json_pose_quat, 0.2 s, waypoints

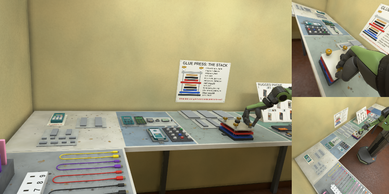R 304 -249 91, 9 15 -98, 92 -39 3, 14, tips 14 25 124, 22 50 125, 5 59 126, -12 48 122. Base. Camera 533 1052 478, 28 -93 -23, -95 -30 7
{"arm": {"position": [0.304, -0.249, 0.091], "rotation": [0.038, -0.829, -0.552, -0.080], "gripper": 0.014, "thumb": [0.014, 0.025, 0.124], "index": [0.022, 0.050, 0.125], "middle": [0.005, 0.059, 0.126], "ring": [-0.012, 0.048, 0.122]}, "base": [0.000, 0.000, 0.000]}

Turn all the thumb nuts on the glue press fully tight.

{"arm": {"position": [0.303, -0.251, 0.090], "rotation": [0.039, -0.830, -0.551, -0.077], "gripper": 0.000, "thumb": [0.021, 0.064, 0.107], "index": [0.019, 0.027, 0.114], "middle": [0.005, 0.040, 0.116], "ring": [-0.012, 0.047, 0.122]}}
